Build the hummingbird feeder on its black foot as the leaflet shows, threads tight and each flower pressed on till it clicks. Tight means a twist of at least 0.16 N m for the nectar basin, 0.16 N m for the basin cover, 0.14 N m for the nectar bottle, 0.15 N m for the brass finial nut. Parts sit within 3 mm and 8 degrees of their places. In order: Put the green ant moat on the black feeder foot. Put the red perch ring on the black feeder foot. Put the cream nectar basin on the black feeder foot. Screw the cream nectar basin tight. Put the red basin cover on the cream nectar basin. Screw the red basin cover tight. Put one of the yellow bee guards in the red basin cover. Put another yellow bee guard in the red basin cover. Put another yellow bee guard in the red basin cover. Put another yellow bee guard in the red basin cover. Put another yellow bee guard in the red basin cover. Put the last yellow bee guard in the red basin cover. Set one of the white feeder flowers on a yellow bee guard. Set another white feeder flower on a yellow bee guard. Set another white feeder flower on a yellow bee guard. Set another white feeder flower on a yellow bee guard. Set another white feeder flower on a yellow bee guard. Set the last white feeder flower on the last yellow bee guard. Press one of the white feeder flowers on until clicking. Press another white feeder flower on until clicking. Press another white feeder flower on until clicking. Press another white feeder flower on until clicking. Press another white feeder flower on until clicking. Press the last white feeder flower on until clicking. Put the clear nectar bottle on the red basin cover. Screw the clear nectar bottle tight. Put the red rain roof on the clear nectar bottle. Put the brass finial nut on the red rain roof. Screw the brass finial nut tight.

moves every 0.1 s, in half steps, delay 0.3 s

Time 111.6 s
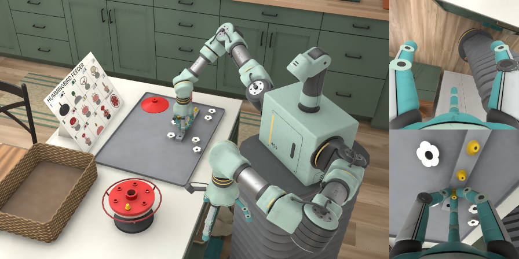C539 R489829664500600499586500449010t500488647i511506647m489506647e538722684 L521757472500600500453500588142t500582647i571459647m429459647e572710425

R498458490
R492442473
R479436442e493502498
R461438405
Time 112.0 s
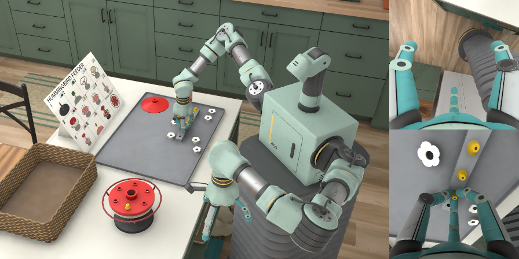C539 R489828664500600499586499449007t500490647i510507647m489506646e538722684 L521757472500600500453500588142t500582647i571459647m429459647e572710425

R449446376
R441454360
R439458356
R440458354
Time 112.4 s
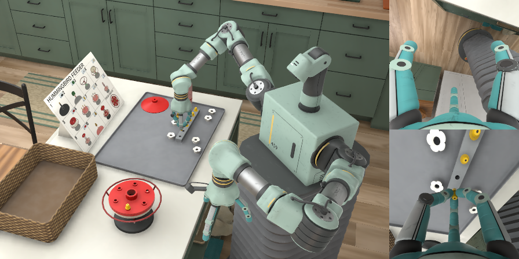C539 R486819656500600500586500449007t500490647i510506647m489506646e539721684 L521757472500600500453500588142t500582647i571459647m429459647e572710425

R440456354
R442456353
R440458354
R440458354
